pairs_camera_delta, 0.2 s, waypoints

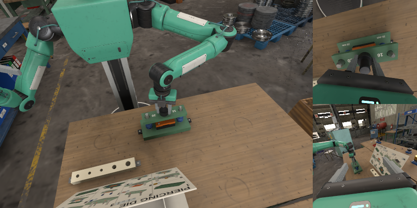R -470 -61 480, 98 19 -5, -17 73 -66, 110. L 34 32 733, 8 67 74, 98 8 -17, 42. Base. Camera 697, -8 -67 -74

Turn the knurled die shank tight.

R: position x=+0 y=+0 z=+0 | L: position x=+1 y=+0 z=+0 rotation rx=+0.1 ry=+0.3 rz=+0.3 grip=+38 | base forward=+0 left=+0 turn_left=+0.0
